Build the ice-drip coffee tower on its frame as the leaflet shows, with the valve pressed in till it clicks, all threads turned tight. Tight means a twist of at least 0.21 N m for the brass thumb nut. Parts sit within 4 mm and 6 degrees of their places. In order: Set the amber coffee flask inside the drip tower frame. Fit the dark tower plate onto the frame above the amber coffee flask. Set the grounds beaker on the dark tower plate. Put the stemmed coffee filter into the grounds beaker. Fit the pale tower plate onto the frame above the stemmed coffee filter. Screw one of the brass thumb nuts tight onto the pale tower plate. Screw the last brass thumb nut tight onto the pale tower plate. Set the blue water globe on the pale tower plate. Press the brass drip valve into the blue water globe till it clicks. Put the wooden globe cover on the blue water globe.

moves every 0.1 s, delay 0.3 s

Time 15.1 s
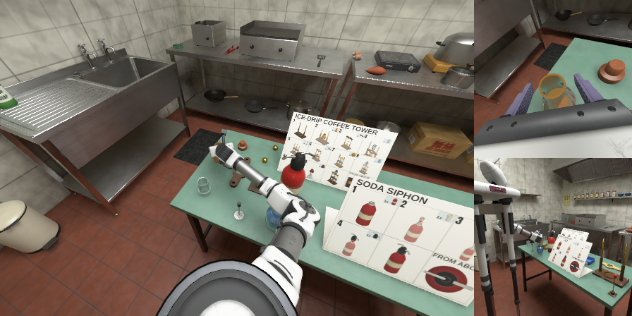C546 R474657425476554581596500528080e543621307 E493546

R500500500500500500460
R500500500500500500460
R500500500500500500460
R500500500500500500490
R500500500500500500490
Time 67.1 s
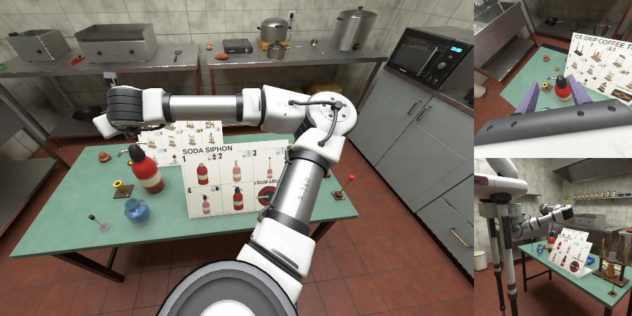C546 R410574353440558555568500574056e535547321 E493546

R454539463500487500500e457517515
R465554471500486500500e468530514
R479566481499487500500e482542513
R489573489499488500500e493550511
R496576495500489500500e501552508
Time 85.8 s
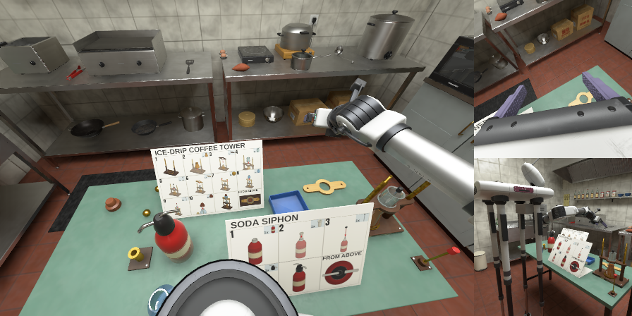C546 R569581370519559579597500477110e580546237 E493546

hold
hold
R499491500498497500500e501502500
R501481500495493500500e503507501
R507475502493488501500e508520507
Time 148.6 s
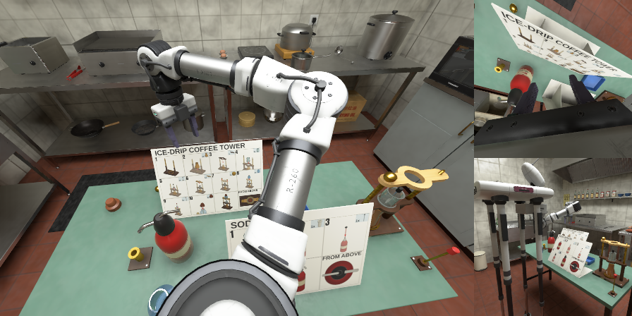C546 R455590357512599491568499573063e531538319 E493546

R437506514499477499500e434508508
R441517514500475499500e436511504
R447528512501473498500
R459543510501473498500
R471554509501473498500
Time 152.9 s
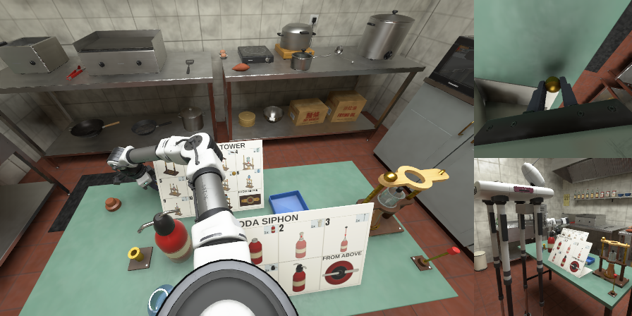C546 R406667368520597516439500579028e475580333 E493546

R500448499
R500448500
R500448500500501500500
R500447500
R500447500
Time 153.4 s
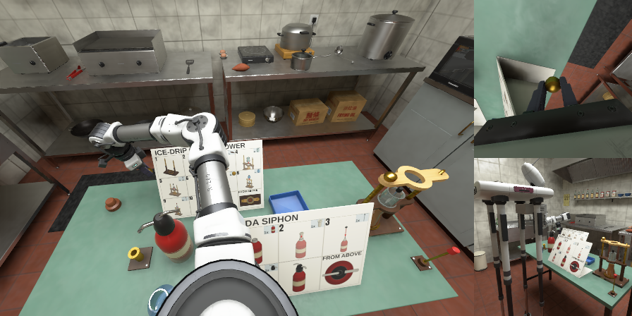C546 R406640368520597516439500579028e478565333 E493546

R500447500
R500448499
R500449499
R500452500
R500458500
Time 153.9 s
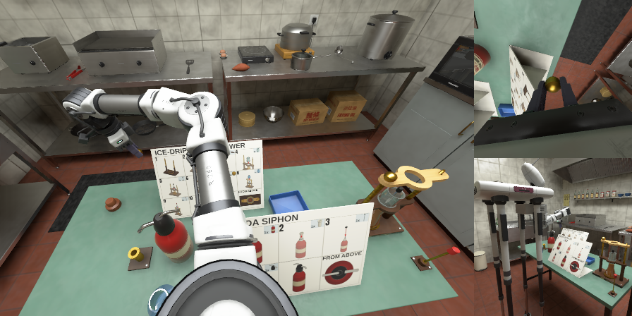C546 R406612368520597516440500580028e480551331 E493546

R500466500
R500476500
R500484500
R500492500
hold
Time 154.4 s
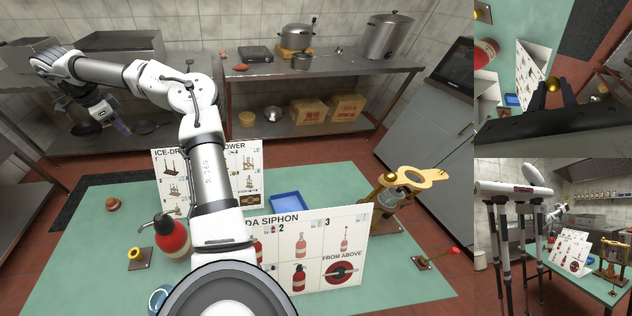C546 R406589368520597516440500580028e478541327 E493546

hold
hold
B499499499
B495495498
B490490495
B485484492
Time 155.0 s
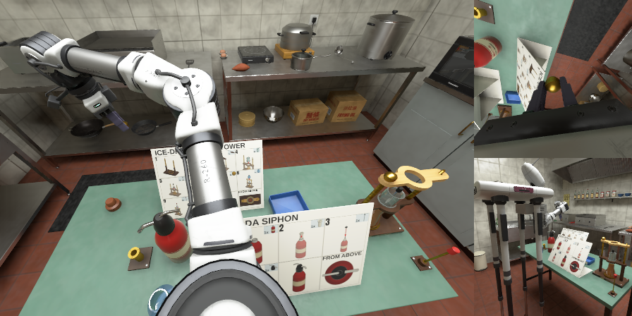C546 R406585368521597516440500580028e477539326 E493546

B480479489
B476474487
B472470485
B468466483
B465463481
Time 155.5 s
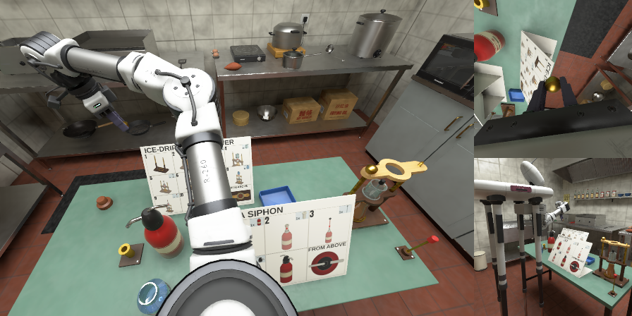C546 R407585368521597516440500580028e475539327 E493546

B462461480
B460459479
B459458478
B459457477
B459457477
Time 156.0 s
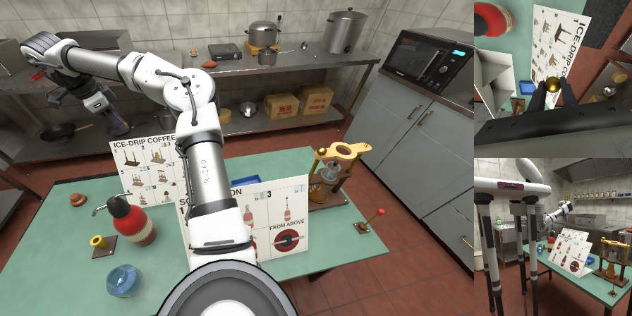C546 R406585368521597516440500580028e474539327 E493546

B459458478
B460459479
B463461480
B466464482
B469468483
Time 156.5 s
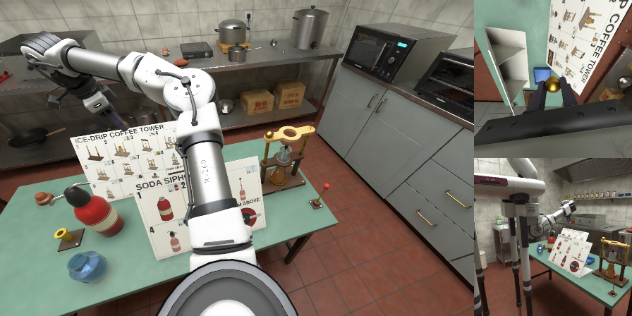C546 R406585368521597516440500580028e474539327 E493546

B472472485
B477476487
B482480490
B487485493
B491491496
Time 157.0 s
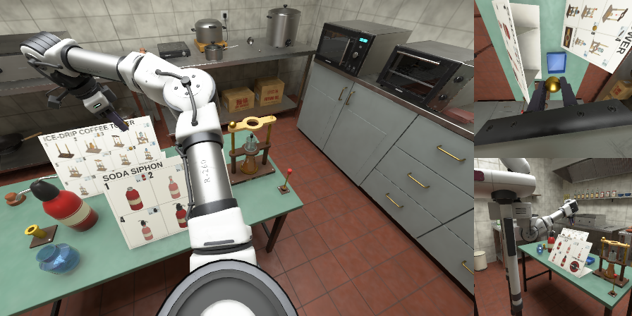C546 R406585368520597516440500580028e475539327 E493546

hold
hold
hold
hold
hold
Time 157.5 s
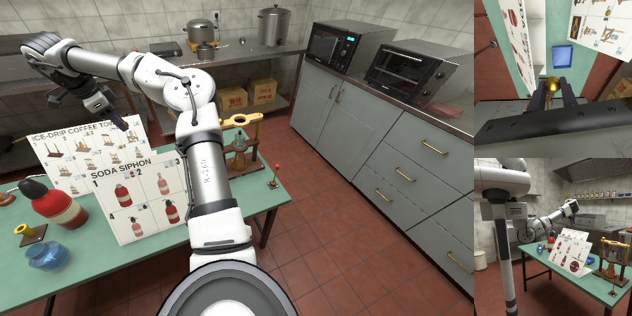C546 R406585368520597516440500580028e477539326 E493546

hold
hold
hold
R510500504500498500500
R521500509500496500500
R534499515500494500500
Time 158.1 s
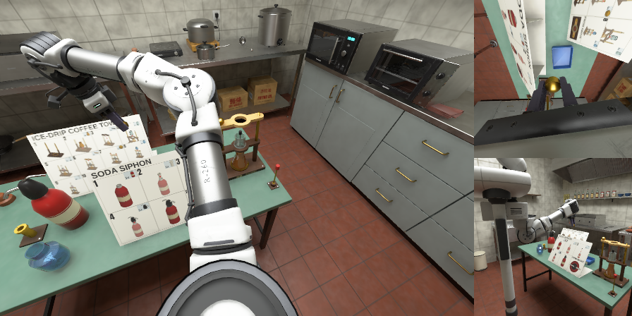C546 R406585368521597516440500580028e477539326 E493546

R543499518500493500500
R549500521499492500500
R551500522499491500500
R551501522499491499500
R551500522500491499500
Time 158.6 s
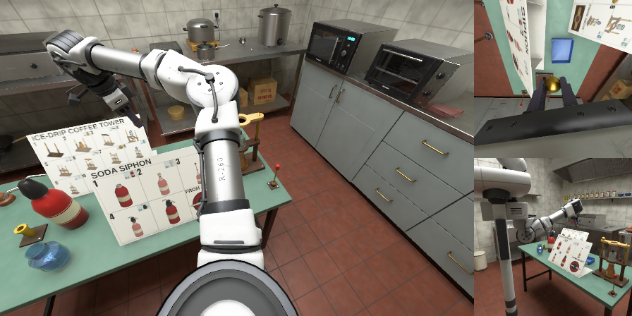C546 R419585374519596518433499575028e490538327 E493546

R551500522500491499500
R551500522500490500500
R551500522500490500500
R551499522500491500500
R551499522500491499500
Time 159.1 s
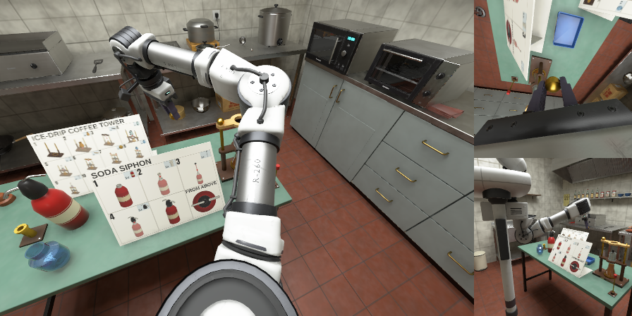C546 R446585385516597520422500563028e512538326 E493546

R551500522500491499500
R551500522500491500500
R551500521500491500500
R551500521501491500500
R550500522501491500500
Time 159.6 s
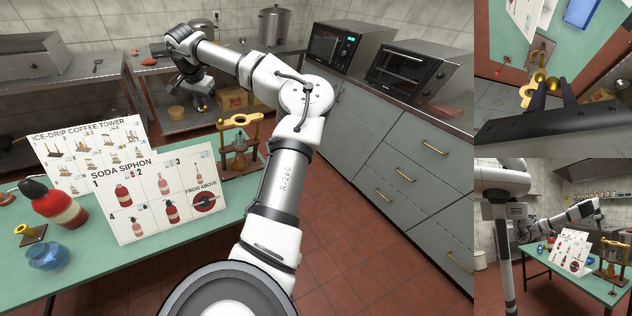C546 R473585396513597522412500548028e529541321 E493546

R551499522500491500500
R550499522500491499500
R550500521500491499500
R547502519500491499500
R536509515500492500500
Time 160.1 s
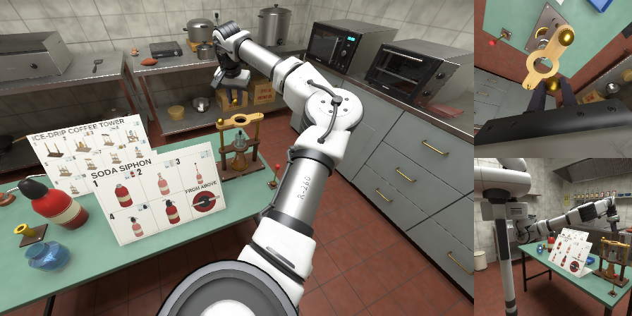C546 R500585408508597524405500532028e540545317 E493546

R524516510501493500500
R511518505501495499500
R504514501500497499500
R499507500
hold
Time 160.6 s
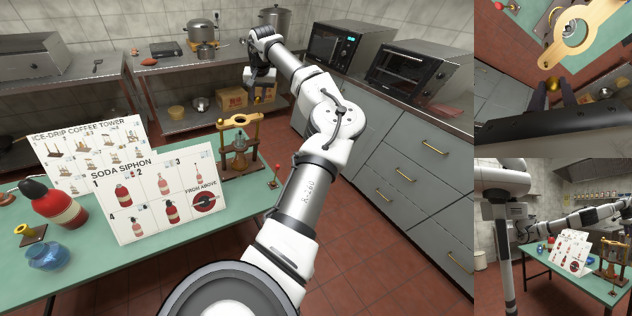C546 R520589416504597525402500518028e543550317 E493546

hold
hold
hold
R500502492500500501500
R501506485
R502510487
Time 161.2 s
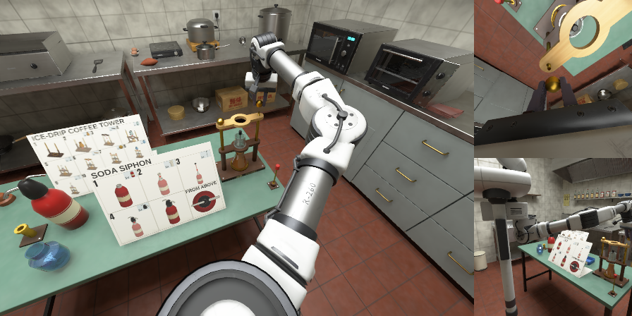C546 R521592417504597526401500515028e544552317 E493546

R501513494
R500515499
R499513500
R500509500
hold
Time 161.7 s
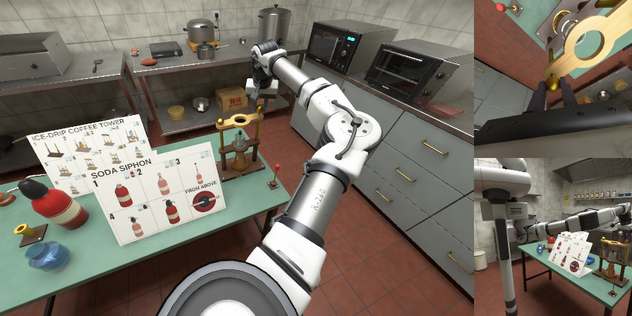C546 R522597412503597526401500515028e549553314 E493546

hold
R501502499500499500513
hold
R501502499499500500500
hold
hold
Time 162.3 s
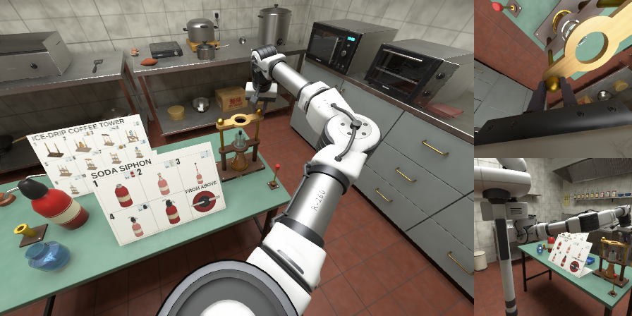C546 R521599412503596526401499515028e550555314 E493546

hold
R500499500497500500500
R500499500493500501500
R499500500488500502500
R500501500486500502500
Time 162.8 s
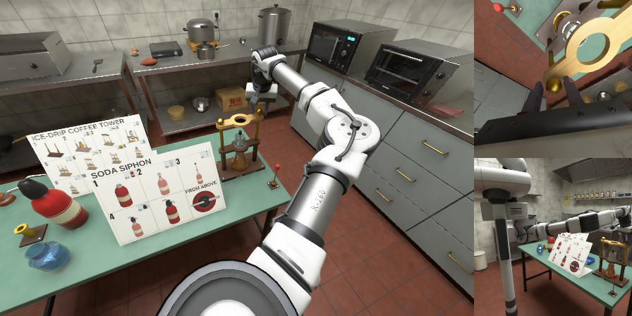C546 R522600412503597525401499515041e550555314 E493546

R500500500487500501500
R500499499489500501500
R500499499493500501500
hold
hold
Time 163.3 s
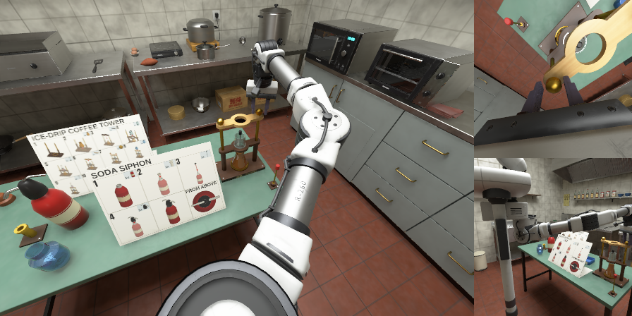C546 R522600412500600506401499514041e539556321 E493546

R500500500
hold
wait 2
R499500501
hold
hold
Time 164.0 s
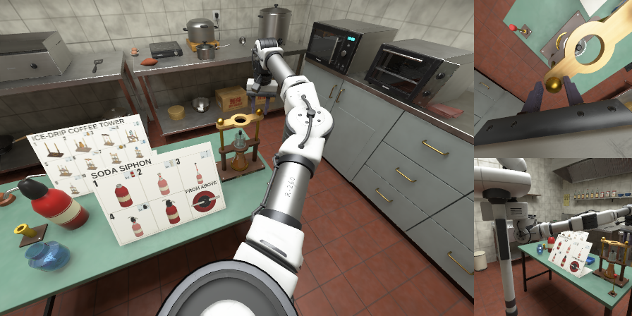C546 R522600412499600500401499514041e534556324 E493546

hold
R500500500500500500460
hold
hold
hold
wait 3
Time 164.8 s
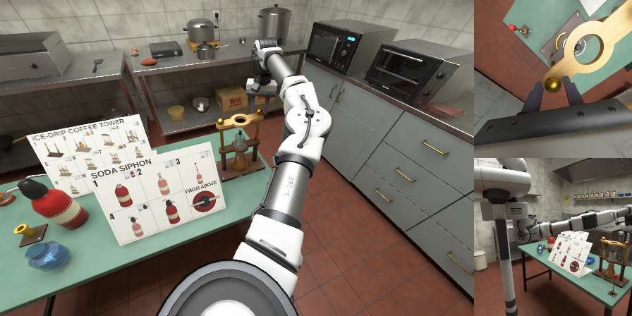C546 R521600412499600500401499514038e534556324 E493546

hold
R500500500500512500500
R500500500500533500500
R500500500500548500500
R500500500500553500500
R500500500500554500500
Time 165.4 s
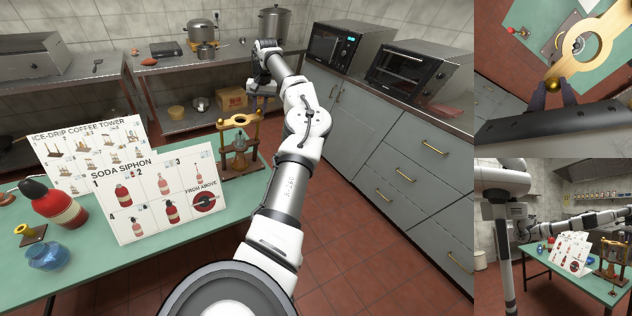C546 R521600412499600500404500527028e534556324 E493546

R500500500500555500500
R500500500501555500500
R500500500501555500500
R500500500500554501500
R500500500501554501500
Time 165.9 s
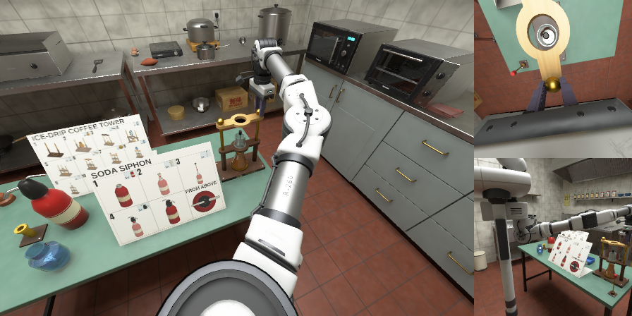C546 R521600412500600499468500595028e533555324 E493546

R500500500501554500500
R500500500500555500500
R500500500500555500500
R500500500500554500500
R501500500500554500500
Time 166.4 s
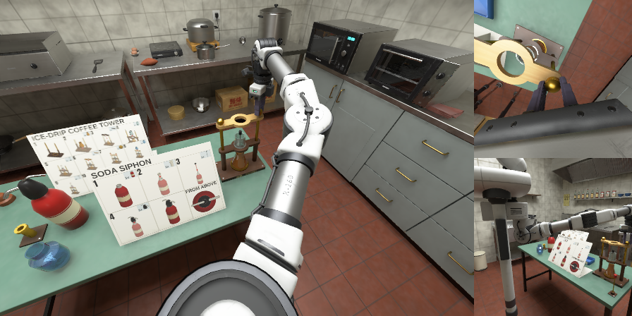C546 R521600412499600500561501579028e533554324 E493546

R501500500501555500500
R500500500501555500500
R500500500500554500500
R500500500500554501500
R501500500500555501500
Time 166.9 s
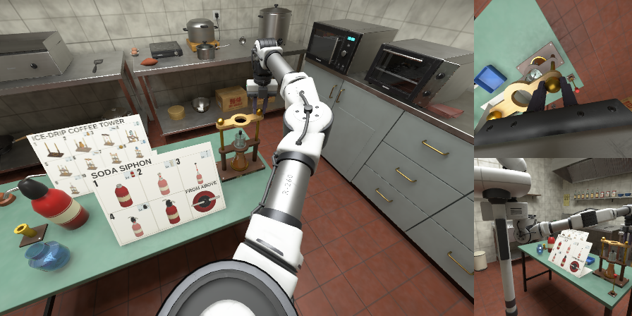C546 R521600412500600500600500492028e533553324 E493546

R501500500500555500500
R501500500500554500500
R501500500501554500500
R501500500501555500500
R501500500501555501500
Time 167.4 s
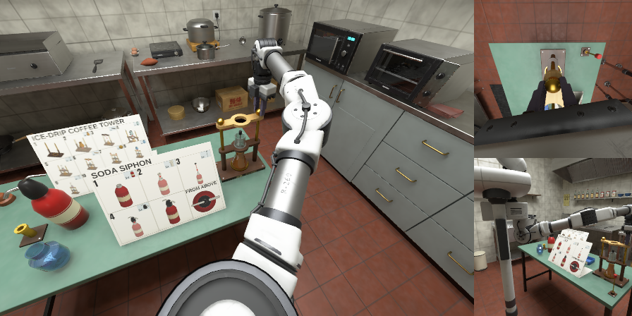C546 R521600412500600499548500413028e533552324 E493546

R501500500501554501500
R501500500500554500500
R501500500500555500500
R501500500500546500510
R501500500500530500500
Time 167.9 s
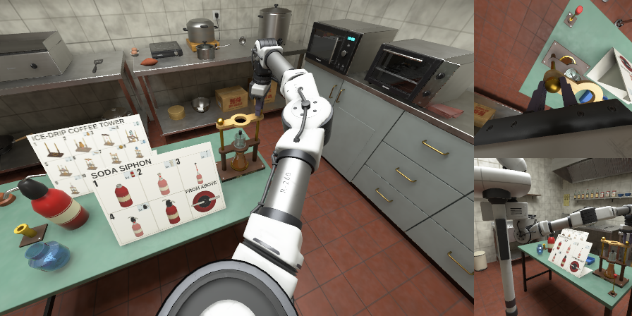C546 R521600412499600500454499411028e533551323 E493546

R501500500500515500500
hold
R500499500500501500500
hold
R499500500
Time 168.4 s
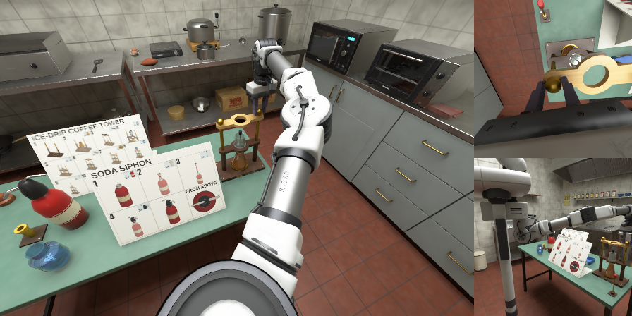C546 R522600412499600500412499452038e532550323 E493546

hold
hold
hold
R500500500500477500500
R500500500500455500500
R500500500500445499500
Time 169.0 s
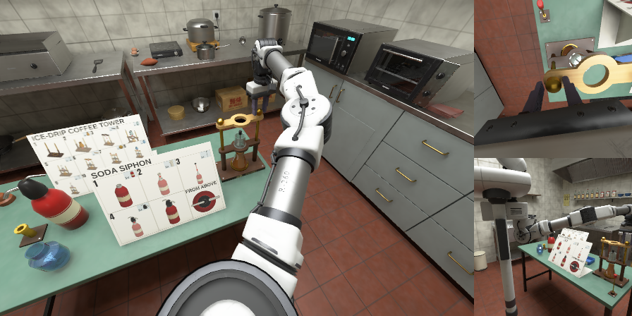C546 R521600412499600500412499452038e532550323 E493546

R500500500500444499500
R500500500500443500500
R500500500500443500500
R500500500500444499500
R500500500500444499500
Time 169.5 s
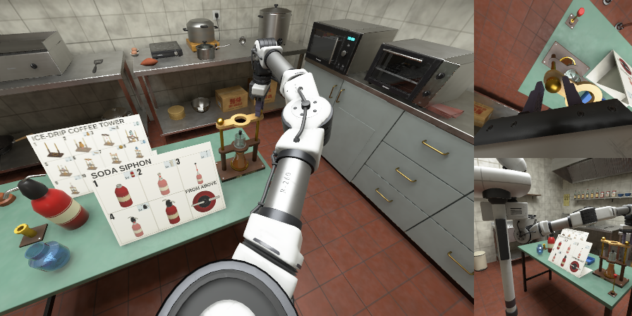C546 R521600412500600500476500403038e533551323 E493546

R500501500500444500500
R500501500500444500500
R500500500500443499500
R500500500500443499500
R500500500500444500500
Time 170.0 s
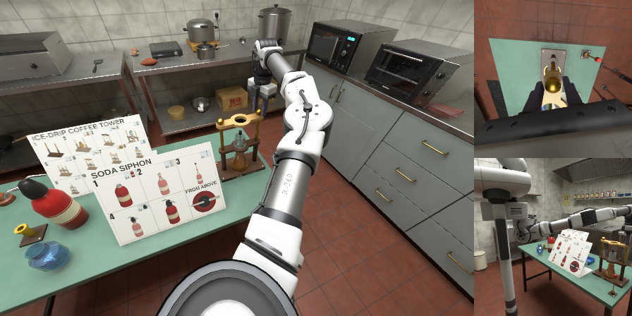C546 R521600412499600500570501429038e533552324 E493546

R500500500500444500500
R500500500500444499500
R500500500500444499500
R500500500499444500500
R500500500499443500500
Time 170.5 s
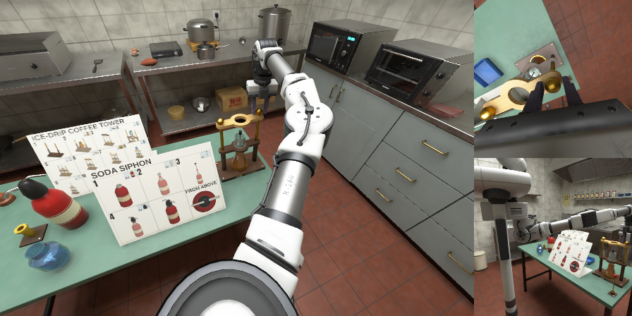C546 R521600412499600500597501523038e534554324 E493546

R500500500500443500500
R500500500500444500500
R500500500500444500500
R500500500500444500500
R500500500500444499500
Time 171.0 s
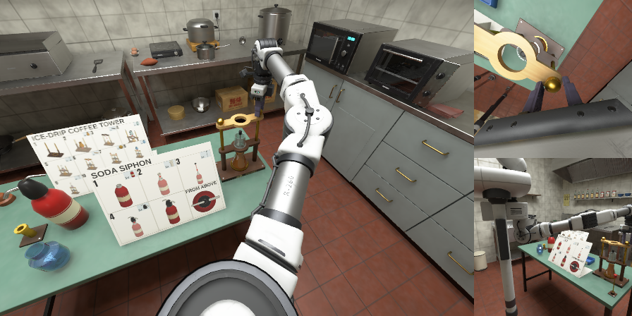C546 R522600412499600500531500595038e534555324 E493546

R500500500500444499500
R500500500500443500500
R500500500500443500500
R500501500500444500500
R500501500500448499500
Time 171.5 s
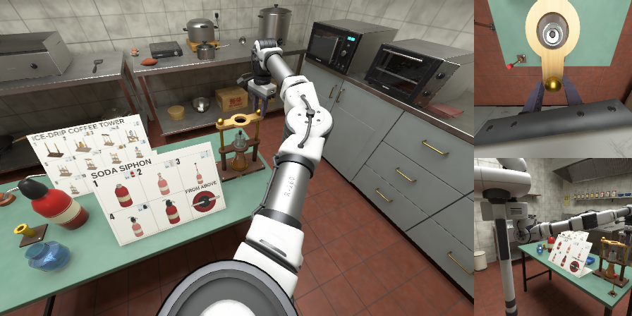C546 R521600412500600500435500576038e534556324 E493546

R500500500500466499500
hold
R500500500499498500500
R500500500
hold
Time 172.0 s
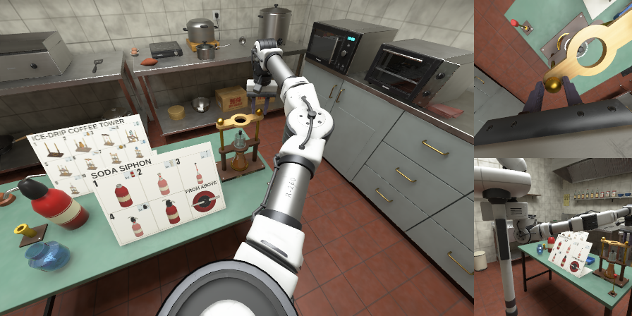C546 R521600412500600500400500505038e534557324 E493546

R500500500500500500462
hold
hold
hold
R500500500500504500500
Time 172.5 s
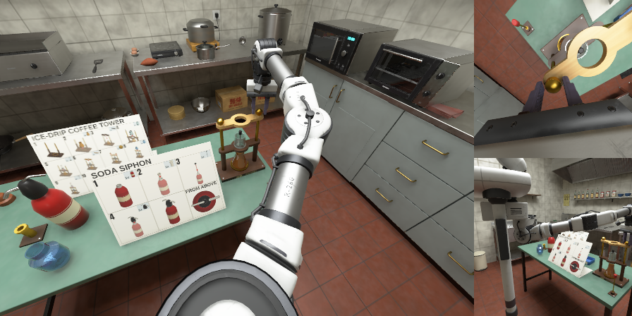C546 R521600412500600499400500504035e533557325 E493546

R500500500501523500500
R500500500501543500500
R500500500500553500500
R500500500500555501500
R500500500500555501500
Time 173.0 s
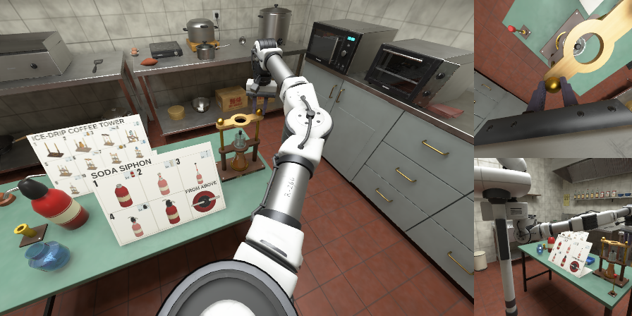C546 R521600412500600500403500526028e534557324 E493546

R501500500500555500500
R501500500501556500500
R501500500501556500500
R501500500501556500500
R500500500501555501500
